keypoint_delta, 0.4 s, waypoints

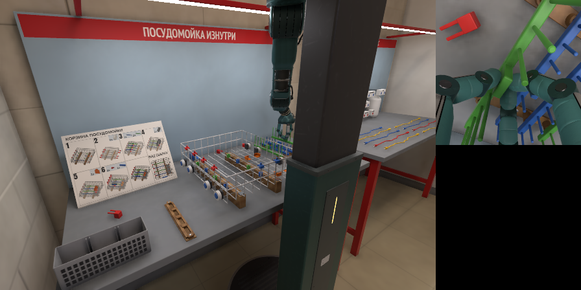R 409 424 1269, 0 100 0, -86 0 -51, 5, tips 0 -17 152, 7 4 149, -6 4 149. Base. Camera 505, -1 34 94, 100 4 0

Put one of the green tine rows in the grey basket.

R479450487495499507505500508t500524486i490486490m512487490 B500500500
